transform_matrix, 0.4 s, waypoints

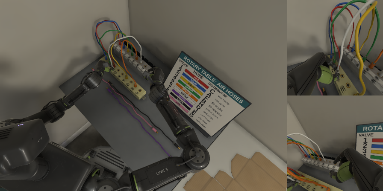R 612 -111 200, 25 70 -67, 95 -31 3, 13, tips 15 27 124, 15 66 125, 6 44 74, -10 40 66, -21 39 60. L 610 122 102, 57 -35 -74, -54 -84 -1, 2, tips 14 -34 124, 16 -57 126, 7 -45 62, -10 -44 55, -22 -42 51. Base. Camera 130 -299 1034, 38 16 -91, 42 -91 1
right matrix: 0.188 0.950 0.248 0.612 0.641 -0.310 0.703 -0.111 0.745 0.027 -0.667 0.200; gripper: 0.013; thumb: 0.015 0.027 0.124; index: 0.015 0.066 0.125; middle: 0.006 0.044 0.074; ring: -0.010 0.040 0.066; little: -0.021 0.039 0.060
left matrix: 0.618 -0.539 0.572 0.610 -0.407 -0.842 -0.354 0.122 0.673 -0.014 -0.740 0.102; gripper: 0.002; thumb: 0.014 -0.034 0.124; index: 0.016 -0.057 0.126; middle: 0.007 -0.045 0.062; ring: -0.010 -0.044 0.055; little: -0.022 -0.042 0.051
base: 0.000 0.000 0.000

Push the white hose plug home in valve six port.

right matrix: 0.175 0.956 0.237 0.595 0.625 -0.293 0.724 -0.113 0.761 0.021 -0.648 0.200; little: -0.022 0.039 0.059
left matrix: 0.632 -0.511 0.583 0.611 -0.387 -0.859 -0.335 0.118 0.672 -0.014 -0.740 0.096; gripper: 0.000; thumb: 0.017 -0.053 0.118; index: 0.019 -0.038 0.118; middle: 0.007 -0.045 0.063; little: -0.021 -0.042 0.051
